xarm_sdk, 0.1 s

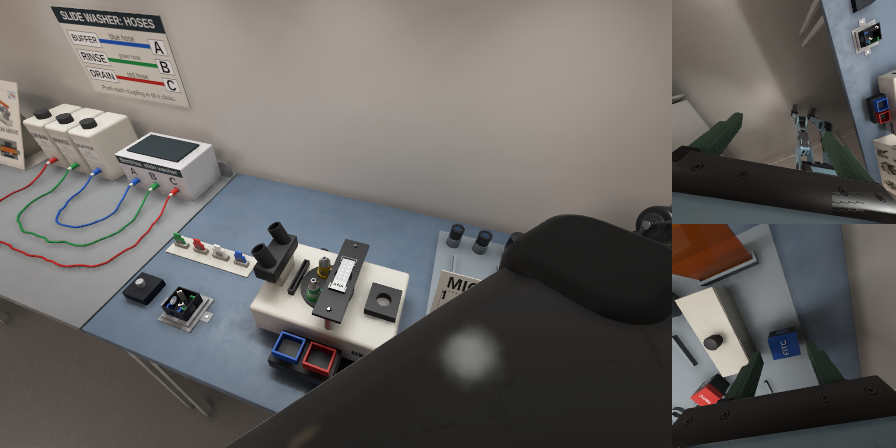R 114 -732 75, 0 0 -100, -85 -53 0, 60. L 348 326 406, 0 -1 -100, 0 -100 1, 110. Base. Head -32 44. Camera 100 -44 653, 61 -38 -69, -53 -85 0
right.set_servo_cartesian([113.7, -731.9, 75.5, 179.9, 0.3, -58.2])
right.set_gripper_position(466)
left.set_servo_cartesian([348.1, 326.1, 405.7, 179.7, -0.1, -0.2])
left.set_gripper_position(850)
base.move(0.0, 0.0, 0.0)
head.move(-32.0, 44.0)

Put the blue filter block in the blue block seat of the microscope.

right.set_servo_cartesian([113.8, -731.7, 70.8, 179.7, 0.2, -58.2])
left.set_servo_cartesian([348.2, 326.2, 405.7, 179.7, -0.1, -0.2])
base.move(-0.2, 0.1, 0.0)
head.move(-32.2, 44.1)
